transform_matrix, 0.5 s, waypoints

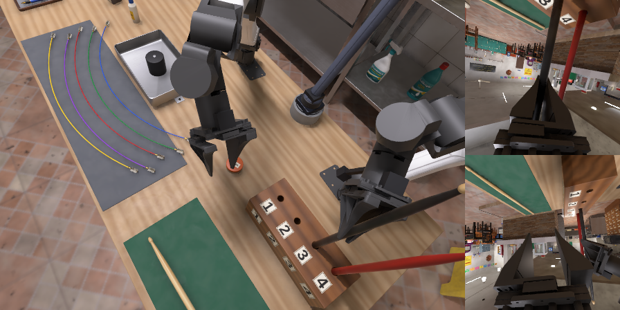R 397 134 1010, 11 76 -64, -99 7 -9, 45. L 265 356 1028, 75 54 -39, -59 80 -2, 13. Camera 509 314 1471, -28 -37 -88, -87 48 8
right matrix: 0.030 -0.993 0.111 0.397 -0.644 0.065 0.762 0.134 -0.765 -0.094 -0.638 1.010; gripper: 0.045
left matrix: -0.301 -0.594 0.746 0.265 -0.246 0.804 0.541 0.356 -0.921 -0.020 -0.388 1.028; gripper: 0.013

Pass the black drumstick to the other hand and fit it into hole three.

right matrix: 0.029 -0.994 0.109 0.397 -0.644 0.065 0.762 0.134 -0.765 -0.093 -0.638 1.010; gripper: 0.044
left matrix: -0.305 -0.589 0.748 0.266 -0.241 0.808 0.538 0.356 -0.921 -0.017 -0.389 0.990; gripper: 0.008
